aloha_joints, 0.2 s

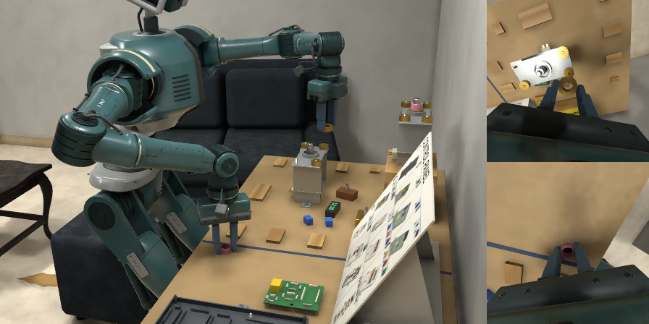R joints 82 81 -105 124 -105 71 -73, 328 -341 12, 0 0 -100, -87 -49 0, 25. L joints 95 16 -84 80 -87 99 35, 497 35 199, 0 1 -100, 50 87 0, 34. Torso joints 380. Base. Camera 686 -1379 649, -27 89 -37, 96 28 -3
[1.653, 0.272, -1.457, 1.394, -1.517, 1.724, 0.605, 0.31, 1.425, 1.408, -1.836, 2.170, -1.833, 1.247, -1.269, 0.23, 0.380, 0.000, 0.000, 0.000]

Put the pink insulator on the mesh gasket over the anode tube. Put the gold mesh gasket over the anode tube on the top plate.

[1.664, 0.225, -1.439, 1.394, -1.506, 1.743, 0.254, 0.00, 1.425, 1.408, -1.836, 2.170, -1.834, 1.247, -1.269, 0.00, 0.380, 0.000, 0.000, 0.000]
